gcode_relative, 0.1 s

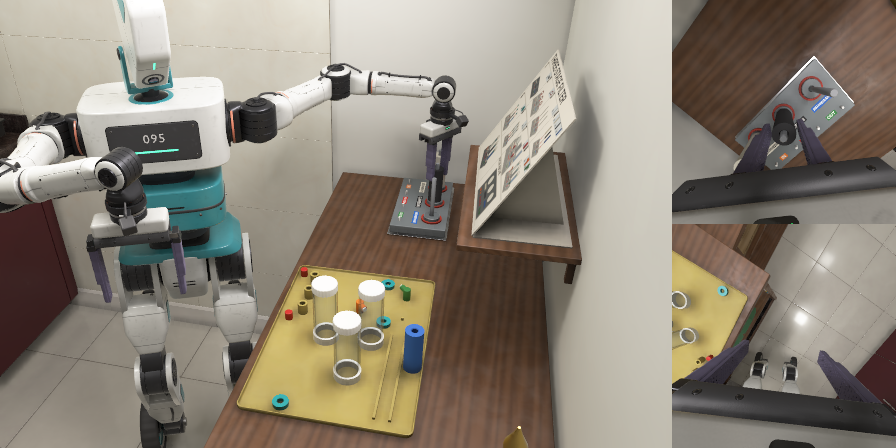R 508 -15 252, 0 0 -100, 0 -100 0, 128. L -65 756 136, -1 0 -100, 50 -86 0, 48. Base. Camera 1506 192 985, -84 14 -53, 17 99 -1

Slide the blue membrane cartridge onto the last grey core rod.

T2 G91 G1 X1.0 Y0.2 Z11.0
